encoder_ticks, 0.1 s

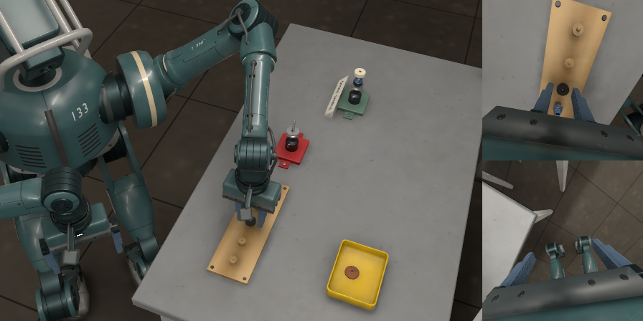R joints 112 15 -87 91 -69 98 -103, 417 -7 91, 0 0 -100, 0 -100 0, 110. L joints -24 134 20 105 127 -72 -19, 420 335 37, -2 0 -100, -70 -71 1, 36. Torso joints 203. Base. Camera 1065 40 1046, -60 25 -76, 38 92 0
3317,2222,1054,3078,1264,3161,878,110,1772,3572,2275,3245,3495,1229,1837,36,203,0,0,2048

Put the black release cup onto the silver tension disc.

3318,2222,1054,3078,1264,3161,878,110,1774,3570,2271,3254,3485,1240,1844,36,203,0,0,2048
